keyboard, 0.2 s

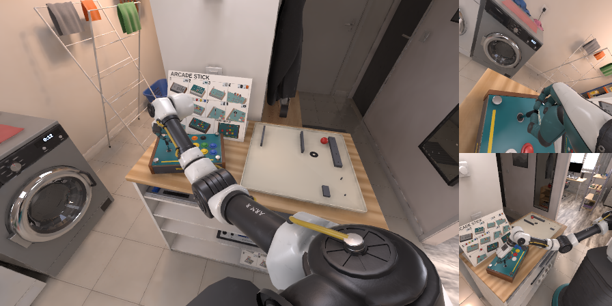R -253 497 599, 0 99 10, -89 -5 46, 2, tips 18 34 107, 20 56 108, 7 45 63, -10 43 56, -22 42 50. Base. Head -38 42. Camera 611, 1 69 73, 100 -2 0

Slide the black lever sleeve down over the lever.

> f6 x2
